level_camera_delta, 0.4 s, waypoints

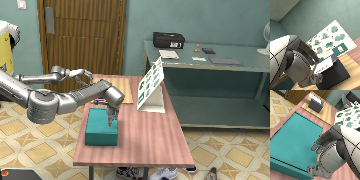R -69 771 1145, -5 100 0, 5 0 100, 40, tips 14 23 134, 25 78 136, 6 79 136, -11 79 131. L -266 807 1663, 70 71 9, -70 71 -10, 30, tips 15 -27 134, 25 -74 135, 6 -74 135, -12 -74 131. Base. Camera 922, 4 45 89, 100 -8 0

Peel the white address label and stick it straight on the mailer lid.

R500500500500500500501t500499500i500499500m500500500r500500500 L536521505500500500497t501498500i500504500m500503500r500503500 B500500500
